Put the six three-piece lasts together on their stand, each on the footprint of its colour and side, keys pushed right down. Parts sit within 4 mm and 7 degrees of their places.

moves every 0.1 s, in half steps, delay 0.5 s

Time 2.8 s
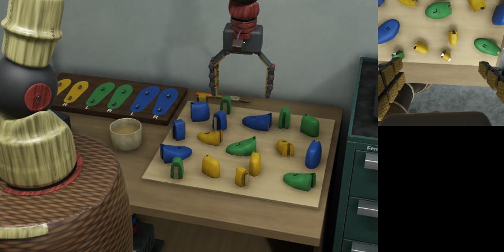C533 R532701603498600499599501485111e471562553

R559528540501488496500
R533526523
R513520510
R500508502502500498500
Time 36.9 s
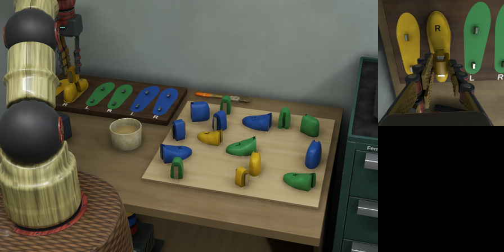C533 R397735709500600500596500471025e407627610

R502508498
R502506498
R501508496
R501508496
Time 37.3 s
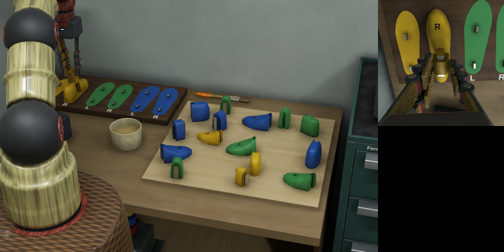C533 R397737709500600500596500471025e407628610

R501508496
R503506496
R502508498
R503508496
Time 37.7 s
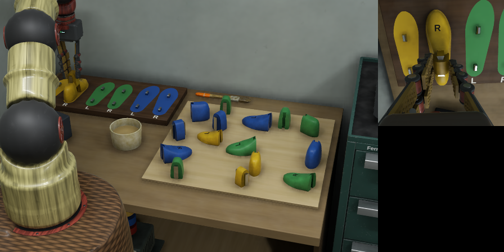C533 R397740709500600500596500471025e407630611

R501508496
R501508496
R501508496
R503508496
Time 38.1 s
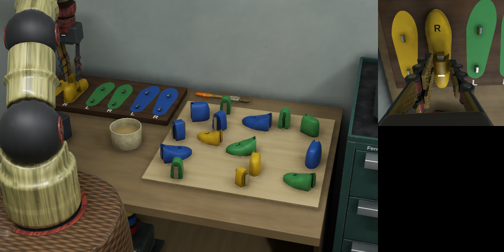C533 R397742709500600500596500471025e407631611

R502504498
hold
hold
hold
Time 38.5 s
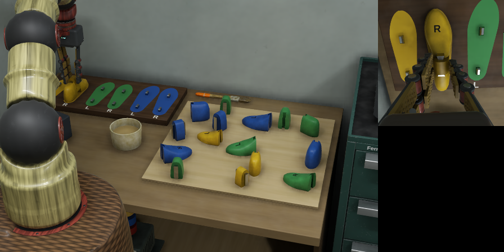C533 R397745709500600500596500471025e407632612

R501496496500500500510
R501496496500500500508
hold
hold
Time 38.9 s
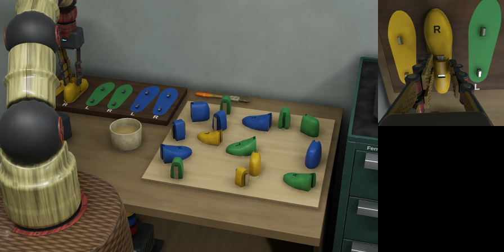C533 R397746709499600500596500471025e407633612

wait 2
R502490498
R502480500
R503474504
R505474509
R507482511
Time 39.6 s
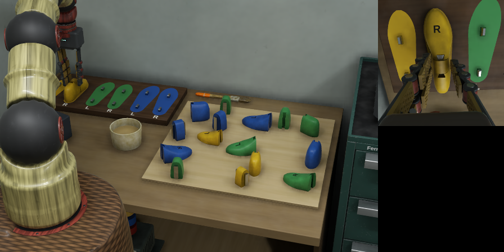C533 R397746709500600500596500471033e407633612

R505490507
hold
hold
R501494496
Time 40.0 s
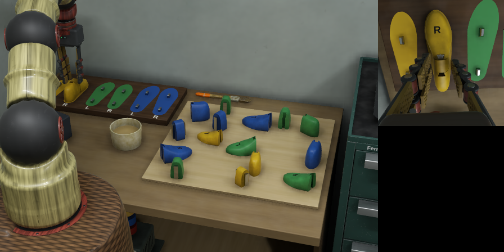C533 R397743710500600500596500471033e407633612

hold
R501496496500500500466
R503496496
R502494498
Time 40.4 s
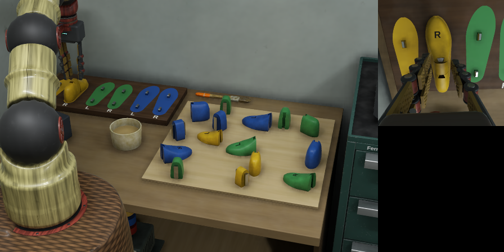C533 R398742712500600499596500471033e407634613

hold
R501496496
hold
R501500496
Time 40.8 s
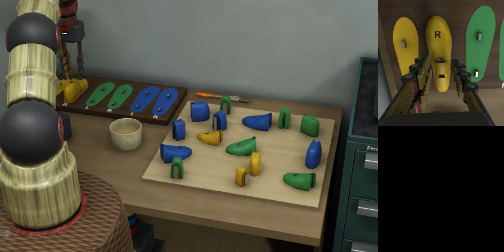C533 R398741711500600499596500471033e407634613

R502502498
R503506496
R501510494
R501518492
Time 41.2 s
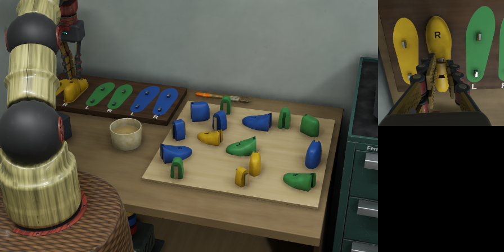C533 R398741712500600499596500471007e407634613

R501524490
R502534488500500500500
R502538488
R502540488
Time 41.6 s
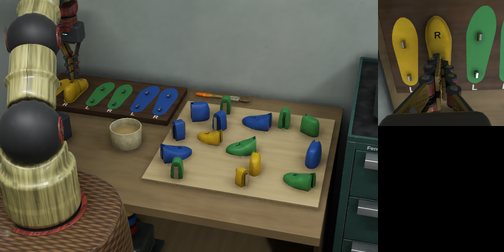C533 R398743712500600499596500471000e407635613

R501532490
R501520492
R501510494
R499502496
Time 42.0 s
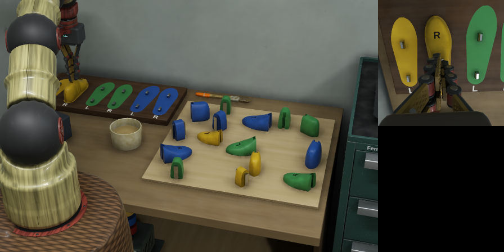C533 R398743711499600501596501471000e408635613

R499500496
hold
hold
R507486491502500500540
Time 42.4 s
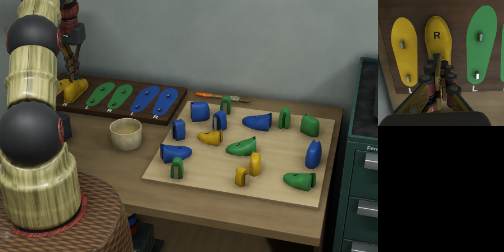C533 R398743711499600500596501471000e407636614

R518470484500498500540
R547454468500494500540
R575450447500488500540
R597458434502476500540
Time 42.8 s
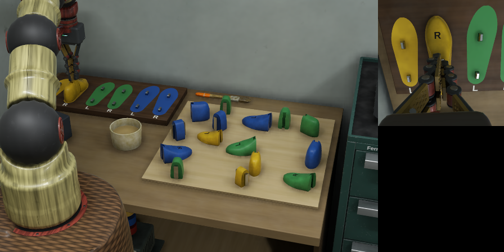C533 R398743712500600500596500471000e407635613

R604470431500464502540
R606484431500458500540
R606490433500458500535
R606492431500458500500
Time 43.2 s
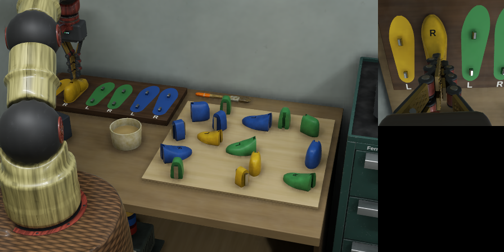C533 R404738708500600500597500474002e412624608

R606492429500458500500
R606492429500458500500
R606492429500458500500
R606494431500458498500
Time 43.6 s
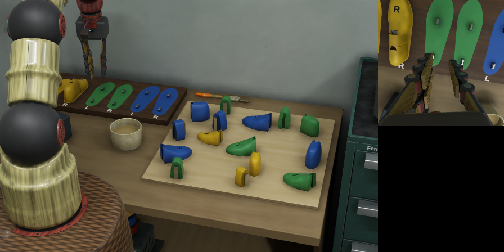C533 R425733694499600501600501499035e423611599

R606494431500458498500
R604494429500458498500
R606492429500458500500
R606494429500458500500
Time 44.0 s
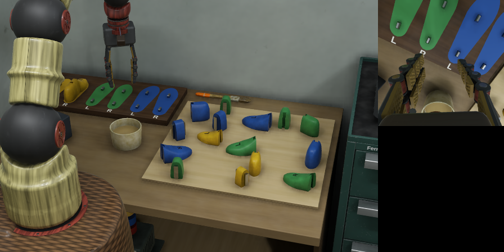C533 R446732680497600501596502529057e434603591

R608494431500458498500
R606498431500458498500
R606500431500458498500
R604506431500460500500
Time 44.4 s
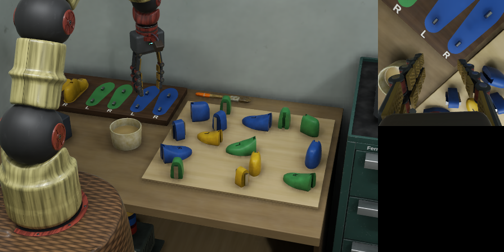C533 R468731666497600502583501556057e444598583

R599512434500466500500
R584524442500478498500
R566532456500488498500
R538532473
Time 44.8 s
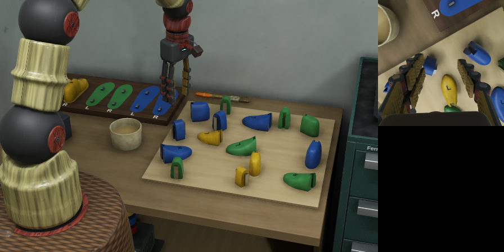C533 R490731652496600502563501578057e454597576

R516524488
R501512496
hold
hold
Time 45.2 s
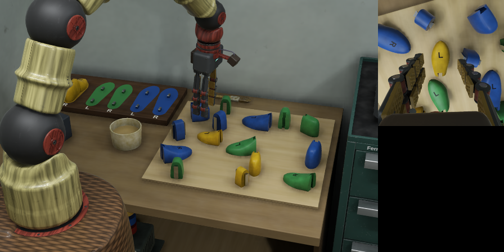C533 R509735639495600502545501589057e464600572

hold
hold
hold
R496498501
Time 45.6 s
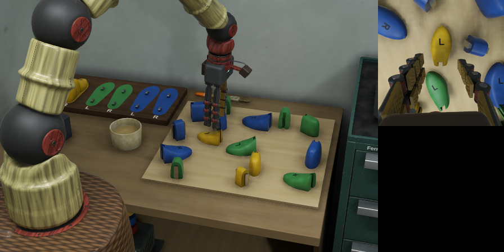C533 R513740637496600501544501590057e466602572

R494496501
hold
R496496499
hold
hold
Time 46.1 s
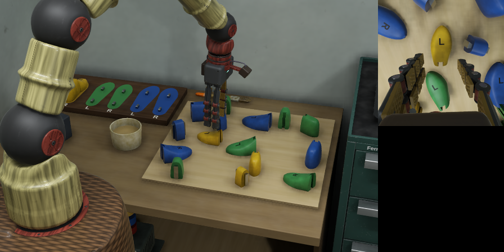C533 R513740637496600501544501590057e466602572

R498506498
R498518498502500502500
R498538498501500504500
R500550498501500504500
R500554498
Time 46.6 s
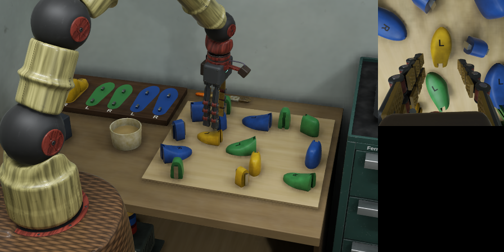C533 R512740637496600501544501590057e466602573

R498546498
R498532498502500500500
R496520497
R498506498
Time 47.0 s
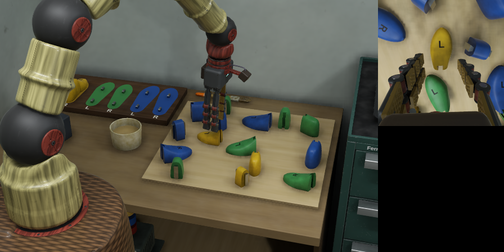C533 R512746637494600502544501590057e469606575

hold
hold
hold
R498496500500500500460
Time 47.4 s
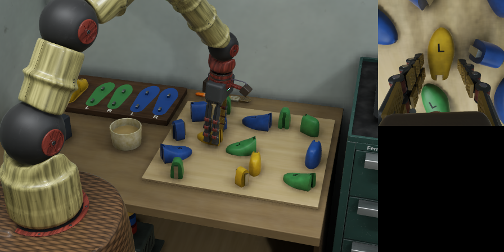C533 R513755637493600502544501590057e471611577

R498496500500500500460
R498496500500500498460
hold
Re508502513
R498496498500500500460
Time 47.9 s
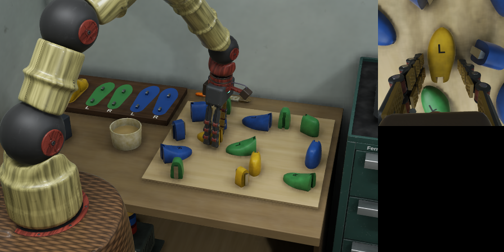C533 R512756637493600503544501590057e471611577

R498498498500500500460
R498498498500500500490
R496498497500500500490
R496498497500500500490
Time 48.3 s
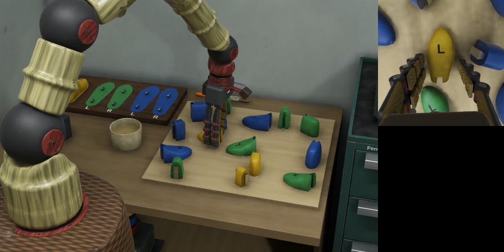C533 R513756637494600503544501590049e471611577

R496496497
R498480498
R494460499
R478428511
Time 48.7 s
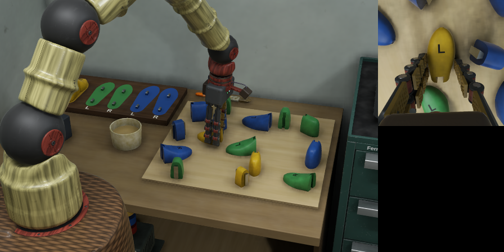C533 R513756637493600503544500590044e471611577

R456412525500504500500
R428416543498512500500
R406438558498520500500
R392458567498530500500
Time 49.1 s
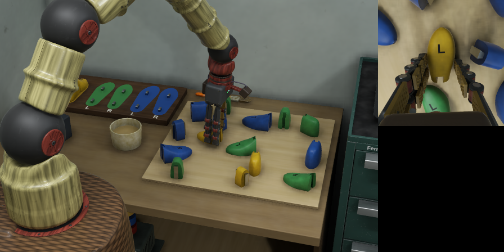C533 R512752637493600503544501590044e470608576

R390472568500536502500
R388480566500538502500
R388486566502536500500
R388490566502536500500
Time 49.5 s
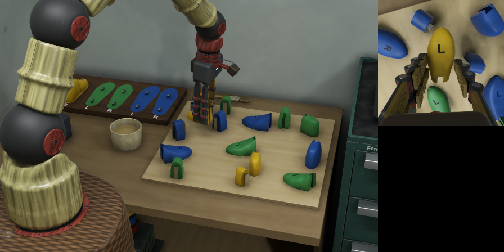C533 R500737645495600502551501586044e460599576

R388492566502538500500
R390492568502538502500
R390492568502538502500
R390492566502538502500
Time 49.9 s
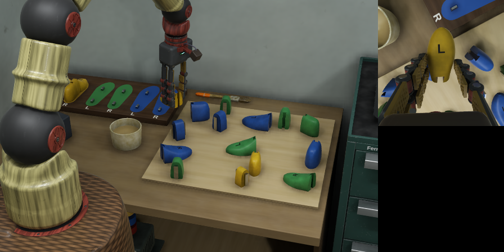C533 R477733659496600503571501570044e448598581

R390490566502538500500
R392490567502538500500
R392490567502538500500
R392492567502538502500
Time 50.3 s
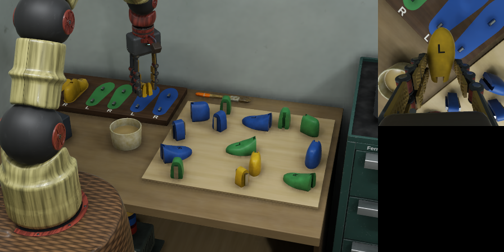C533 R454732674497600504588500548044e436600588

R392490567502538502500
R393492565502538502500
R391494564504536501500
R391500564504536501500
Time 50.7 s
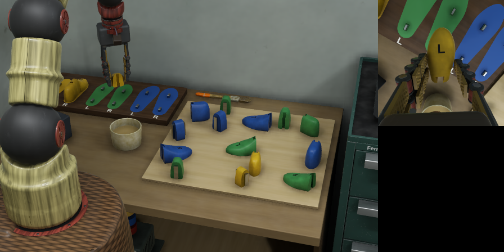C533 R432731688499600505597500523044e424606595

R393506565504536503500
R397522565504532503500
R403538560504524503500
R426556543502514500500
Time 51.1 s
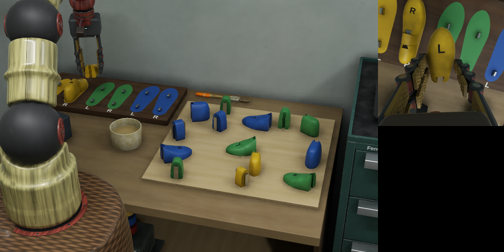C533 R409731703501600505600499496044e413615603

R452562526
R479552509
R496532501
R504512497
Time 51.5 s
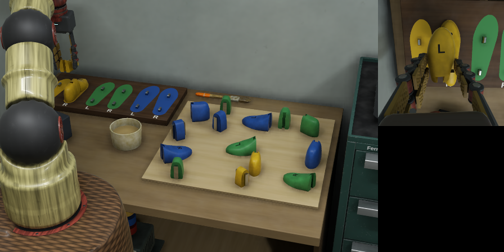C533 R387735716502600506597500474044e401633612

hold
hold
hold
hold
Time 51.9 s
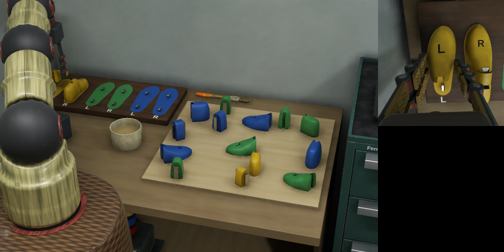C533 R380747721502600506596500472044e397646616

R503500496500502500500
R503506496
R503514496
R503516496
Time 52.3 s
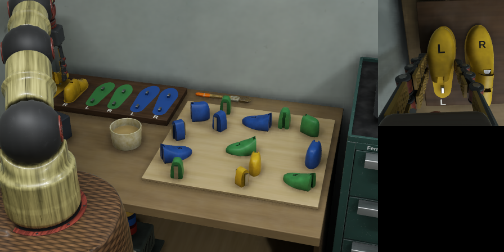C533 R381747721502600506596500472044e397647616

R503516494
R503516494
R501514496
hold
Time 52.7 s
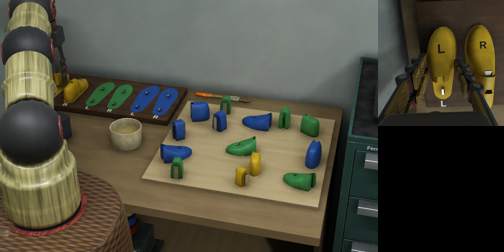C533 R381749721502600506596500471044e397649616

hold
R501496496
hold
hold
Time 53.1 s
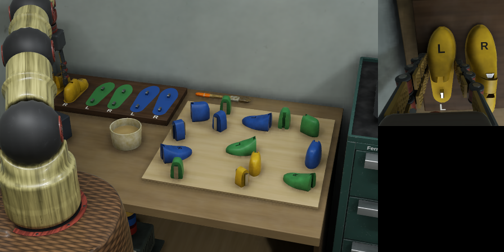C533 R381752721502600506596500471044e397651617

hold
R503494494
hold
hold
hold
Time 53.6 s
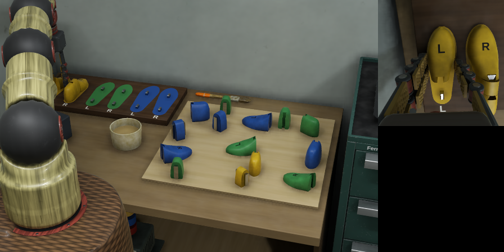C533 R381752721502600506596500471044e397651617

R501494494500500500511
R501496496
hold
hold
